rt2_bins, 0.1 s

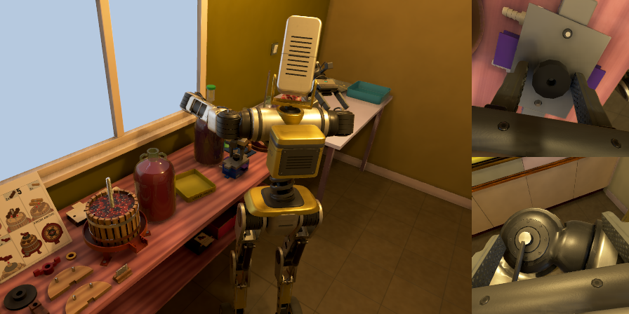R 65 -193 534, -82 -33 -48, -44 88 15, 110. L 435 104 96, 5 -4 -100, -62 -78 0, 49. Base. Camera -1042 416 999, 84 -18 -52, -16 -98 7

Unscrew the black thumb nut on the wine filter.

0 128 128 128 128 128 128 0 128 128 128 128 128 129 233 128 128 128
